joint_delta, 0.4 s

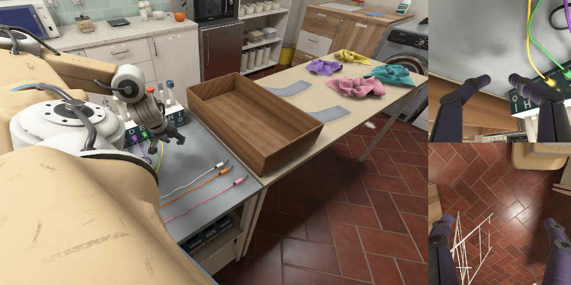R joints -29 146 23 111 -51 35 60, 365 -367 252, 0 0 -100, 0 100 0, 126, tips 0 -74 146, 0 74 147. L joints 68 107 -92 128 -52 -32 56, 239 579 93, 33 30 -89, -67 74 0, 25, tips 0 21 145, 0 -20 146. Torso joints 535. Base. Head 55 44. Camera 64 69 589, 41 59 -70, 82 -57 0

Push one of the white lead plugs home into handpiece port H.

Rt500500500 L496447508512536514377499t500500500i500500500 B500500500 E499500
